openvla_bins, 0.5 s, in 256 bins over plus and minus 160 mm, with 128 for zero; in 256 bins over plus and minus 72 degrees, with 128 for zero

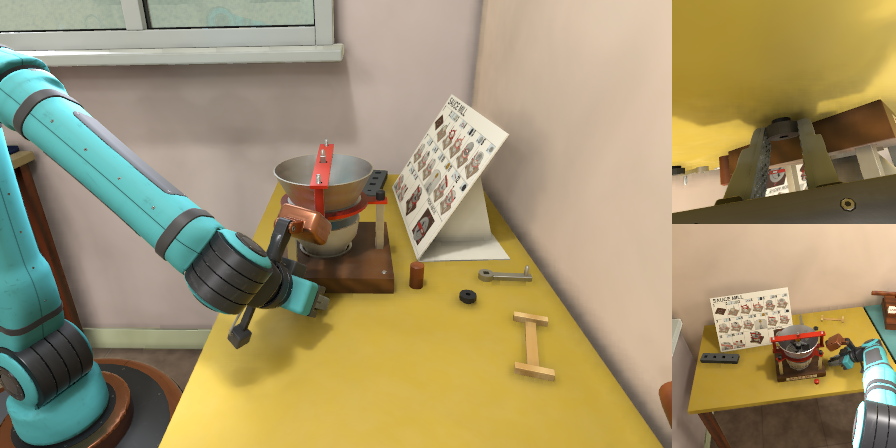R -38 126 750, 42 30 86, -84 -22 49, 26. Base. Camera 455, -2 -90 -43

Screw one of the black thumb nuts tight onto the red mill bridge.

127 102 116 128 128 128 54 128 128 128
